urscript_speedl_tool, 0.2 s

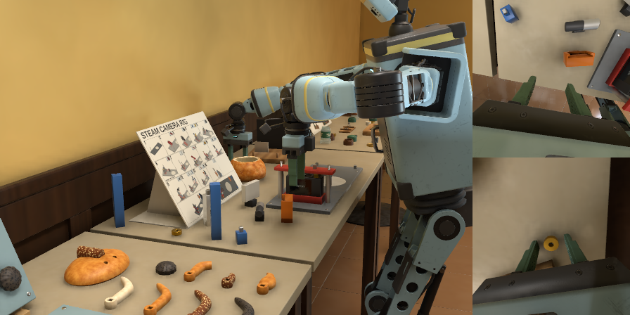R -1 512 2173, 0 100 0, -92 0 39, 50. L 155 378 1402, 1 100 0, 38 0 92, 59. Base. Camera 1376, 0 22 97, 100 2 0

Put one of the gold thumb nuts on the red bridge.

speedl(in_tool([-0.001, -0.002, 0.000, 0.00, 0.00, 0.00]), a=5) # right
rq_move(139) # right
speedl(in_tool([0.000, 0.000, 0.000, 0.00, 0.00, 0.00]), a=5) # left
rq_move(118) # left
set_base([0.000, 0.000, 0.00])
